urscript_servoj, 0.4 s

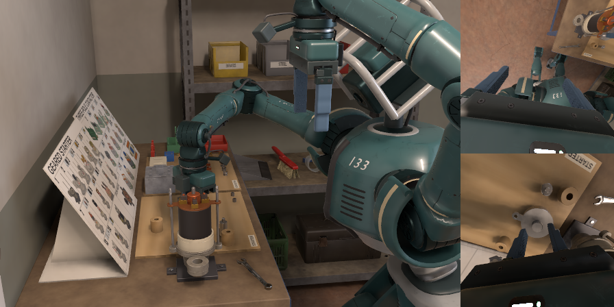R joints 112 46 -109 109 -76 83 24, 432 -192 73, 0 0 -100, -57 82 0, 42. L joints 170 37 -117 93 -27 114 -125, 263 188 417, 0 0 -100, 0 -100 0, 110. Torso joints 256. Base. Camera 502 987 625, -13 -94 -32, -99 14 -1
servoj([1.9622, 0.8091, -1.8960, 1.9066, -1.3318, 1.4481, 0.4276]) # right
rq_move(158) # right
servoj([2.9728, 0.6438, -2.0341, 1.6218, -0.4710, 1.9927, -2.1816]) # left
rq_move(0) # left
set_torso([0.256])
set_base([0.000, 0.000, 0.0000])

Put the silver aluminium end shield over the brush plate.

servoj([1.9380, 0.8096, -1.9066, 1.9125, -1.3573, 1.4249, 0.4345]) # right
set_base([0.000, 0.000, -0.0001])
